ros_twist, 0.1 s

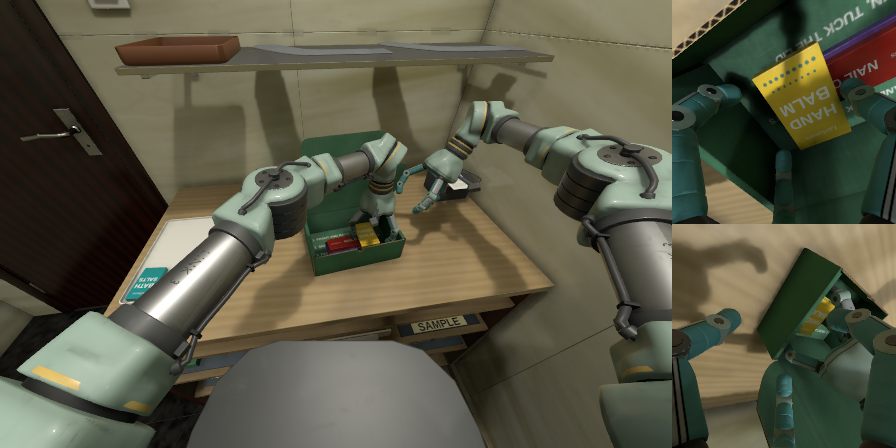R 614 -220 129, -16 49 -86, -25 82 52, 86, tips 0 -51 146, 44 26 146, -44 25 146. L 583 -112 44, 0 0 -100, -26 97 0, 94, tips 0 63 146, 44 -26 147, -44 -26 147. Base. Head 0 43. Camera 110 -2 518, 73 0 -69, 0 -100 0

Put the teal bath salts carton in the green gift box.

right_twist: {linear: {x: 0.000, y: 0.000, z: 0.000}, angular: {x: 0.00, y: 0.00, z: 0.00}}
right_gripper: {position: 0.086}
right_thumb: {thumb_x: 0.000, thumb_y: 0.000, thumb_z: 0.000}
right_index: {index_x: 0.000, index_y: 0.000, index_z: 0.000}
right_middle: {middle_x: 0.000, middle_y: 0.000, middle_z: 0.000}
left_twist: {linear: {x: 0.000, y: 0.000, z: 0.000}, angular: {x: 0.00, y: 0.00, z: 0.00}}
left_gripper: {position: 0.091}
left_thumb: {thumb_x: 0.000, thumb_y: -0.022, thumb_z: -0.002}
left_index: {index_x: 0.000, index_y: 0.000, index_z: 0.000}
left_middle: {middle_x: 0.000, middle_y: 0.000, middle_z: 0.000}
cmd_vel: {linear: {x: 0.000, y: 0.000}, angular: {z: 0.00}}
head: {pan: 0.00, tilt: 0.00}
